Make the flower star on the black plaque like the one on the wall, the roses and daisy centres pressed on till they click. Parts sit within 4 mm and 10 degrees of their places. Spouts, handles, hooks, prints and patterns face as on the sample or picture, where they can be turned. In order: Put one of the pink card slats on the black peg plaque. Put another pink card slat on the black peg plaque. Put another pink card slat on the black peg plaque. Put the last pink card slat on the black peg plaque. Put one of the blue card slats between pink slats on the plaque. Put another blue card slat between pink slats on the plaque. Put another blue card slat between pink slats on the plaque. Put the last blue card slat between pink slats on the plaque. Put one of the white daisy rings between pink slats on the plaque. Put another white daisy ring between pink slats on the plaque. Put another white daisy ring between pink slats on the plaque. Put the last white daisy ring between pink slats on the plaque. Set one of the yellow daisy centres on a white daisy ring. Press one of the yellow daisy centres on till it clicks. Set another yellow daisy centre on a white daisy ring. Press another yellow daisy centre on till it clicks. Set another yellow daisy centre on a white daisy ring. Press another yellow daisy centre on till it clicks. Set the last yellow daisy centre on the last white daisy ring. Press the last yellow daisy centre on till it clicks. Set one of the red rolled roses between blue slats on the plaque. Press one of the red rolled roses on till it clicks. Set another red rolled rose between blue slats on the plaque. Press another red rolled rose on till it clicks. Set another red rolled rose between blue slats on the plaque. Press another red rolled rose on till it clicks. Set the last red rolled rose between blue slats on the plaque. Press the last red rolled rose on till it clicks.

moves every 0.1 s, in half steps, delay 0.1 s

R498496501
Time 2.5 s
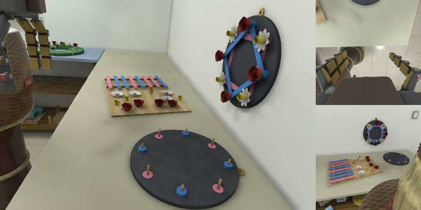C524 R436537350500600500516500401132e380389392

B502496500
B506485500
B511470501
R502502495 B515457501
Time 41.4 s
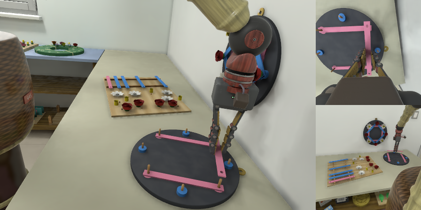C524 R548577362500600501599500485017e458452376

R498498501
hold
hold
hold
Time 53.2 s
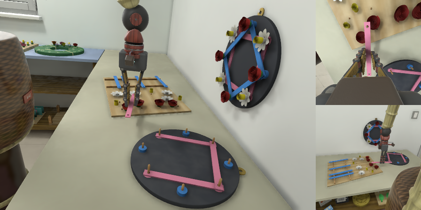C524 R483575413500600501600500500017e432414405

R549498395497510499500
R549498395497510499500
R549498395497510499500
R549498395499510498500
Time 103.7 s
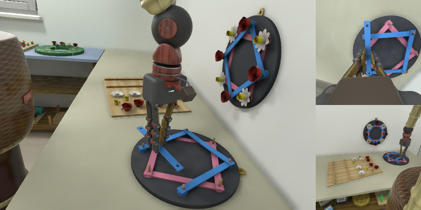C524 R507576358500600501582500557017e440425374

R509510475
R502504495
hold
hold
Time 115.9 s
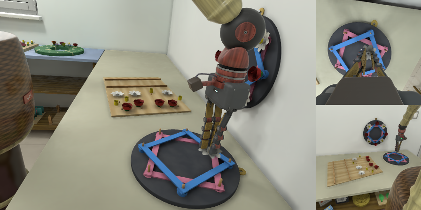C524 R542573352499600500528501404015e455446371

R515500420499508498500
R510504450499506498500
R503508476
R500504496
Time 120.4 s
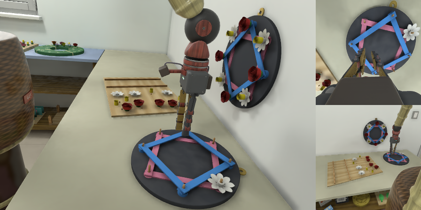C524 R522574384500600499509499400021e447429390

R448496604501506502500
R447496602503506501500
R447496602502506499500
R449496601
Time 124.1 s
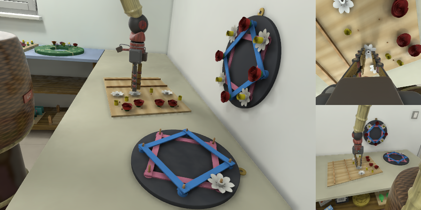C524 R477584474500600500493500400021e429427443

R497510499
hold
R498500496
hold
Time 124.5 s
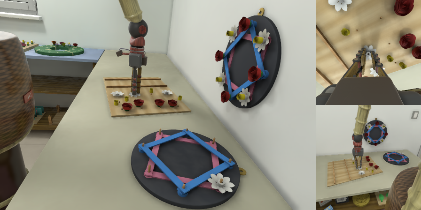C524 R477586474500600500493500400014e430428443

hold
R499490498
R500476496
R506454490
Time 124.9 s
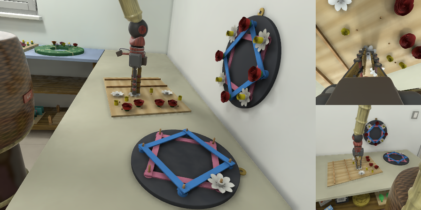C524 R477585474499600500493500400013e429427442

R515440476
R534442453500496500500
R551458430500494500500
R563478417500492500500
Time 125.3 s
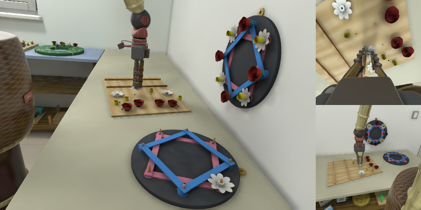C524 R482575467500600500495500400013e429420435

R568492415500492500500
R568496415500492500500
R567496413499492498500
R567494413499492498500
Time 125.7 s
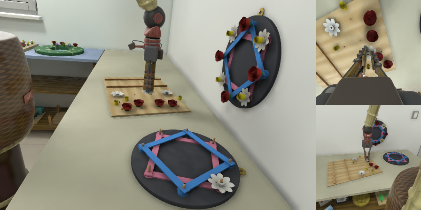C524 R497573450499600501501501400013e437422424

R565498412497492499500
R567496413497492499500
R567498413499490498500
R567496413499492498500
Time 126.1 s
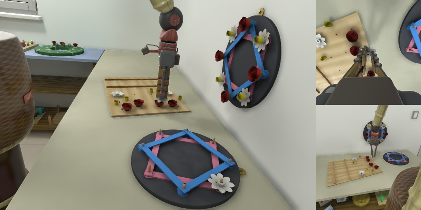C524 R512573431499600500507500400013e444427413

R567496413499492498500
R567496413499492498500
R566498414499492498500
R566496414499492498500
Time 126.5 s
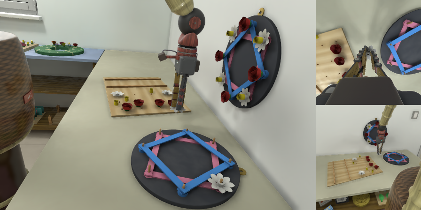C524 R527573413499600500513500401013e450434403

R566496414499492498500
R566496414499492498500
R565498417499492498500
R559498424499492498500
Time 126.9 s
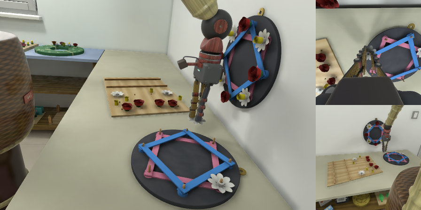C524 R542573395499600500519500402013e456444393

R548502436499494498500
R530504462
R511506483499498498500
R501502497
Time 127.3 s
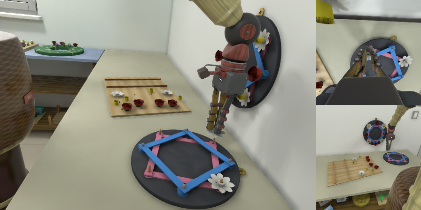C524 R551575383499600501523501403013e460452388

hold
hold
hold
hold
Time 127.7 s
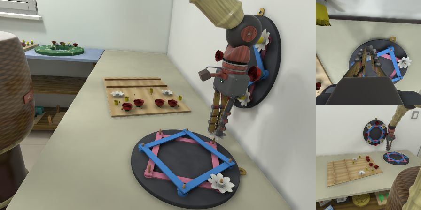C524 R551575383500600500523500403013e460453388

hold
hold
R497496504
hold
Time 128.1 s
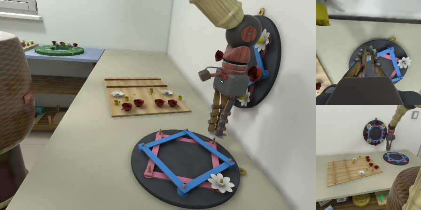C524 R551575383500600500523500403013e460453388

hold
hold
hold
hold
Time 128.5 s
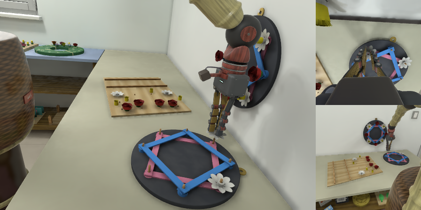C524 R552575383500600500523500403013e460453388

hold
R496500500500498500500
R494506501500494500500
R494516501
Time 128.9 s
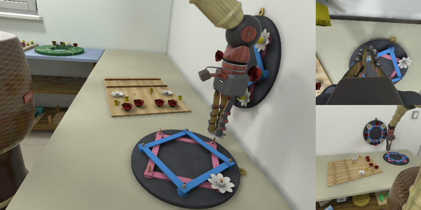C524 R551576383500600500524500403013e460453388

R496524502500496500500
R496528502
R496524502500500500507
R496514500
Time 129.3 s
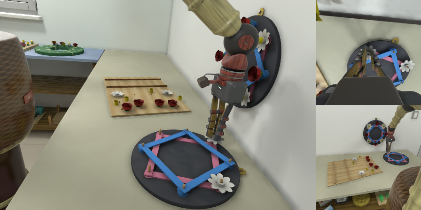C524 R551582384499600500527500404013e461458388

R497504499499500498500
hold
hold
hold
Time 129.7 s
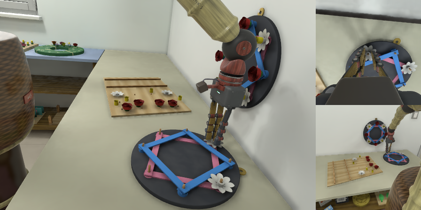C524 R551583383500600500527500404021e461458388

R496486502
R494472505
R480458517500502500500
R461454534500504500500
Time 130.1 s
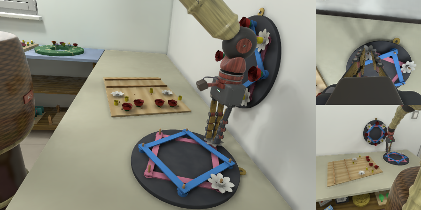C524 R551581384500600500527500404021e460456388

R440464554500506500500
R423480569500508500500
R414494577500508500500
R414496577501508502500
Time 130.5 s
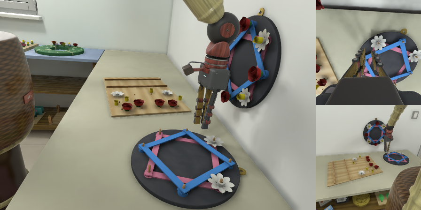C524 R537575396501600500522500402021e453437396

R414496577501508502500
R416496576501510502500
R414498577501510502500
R416498576501508502500
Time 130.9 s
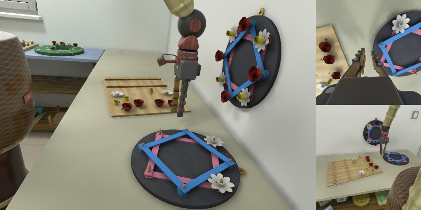C524 R519574412501600500515499401021e445427405

R415496574501508502500
R415496574501508502500
R413498575501508502500
R416498576501510502500
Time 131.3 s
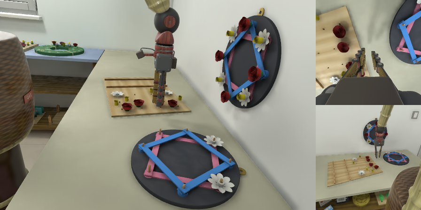C524 R501575429500600499509499400021e437421415

R415496574503510501500
R415496574503508501500
R415498574501508502500
R416496576501508502500
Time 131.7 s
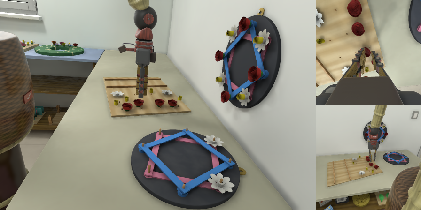C524 R482575445500600499502499400021e429416425

R415496574501508502500
R415498571503510501500
R424506567503508501500
R437514556501506502500
